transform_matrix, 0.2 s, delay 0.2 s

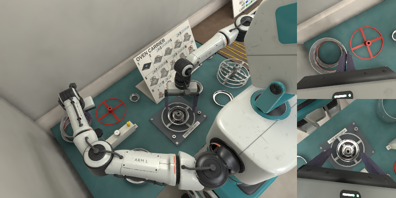R 351 56 87, -16 13 -98, 62 79 0, 121. L 614 452 83, 20 -3 -98, -19 -98 0, 5. Base. Camera 31 403 895, 49 -27 -83, -58 -81 -8
right matrix: -0.771 0.617 -0.159 0.351 0.604 0.787 0.126 0.056 0.203 0.001 -0.979 0.087; gripper: 0.121
left matrix: 0.962 -0.190 0.197 0.614 -0.187 -0.982 -0.035 0.452 0.200 -0.003 -0.980 0.083; gripper: 0.005
base: 0.000 0.000 0.000

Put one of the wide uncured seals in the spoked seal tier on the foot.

right matrix: -0.809 0.565 -0.164 0.353 0.553 0.825 0.118 -0.023 0.201 0.005 -0.979 0.134
left matrix: 0.979 -0.002 0.205 0.580 -0.002 -1.000 -0.002 0.372 0.205 0.002 -0.979 0.137; gripper: 0.000
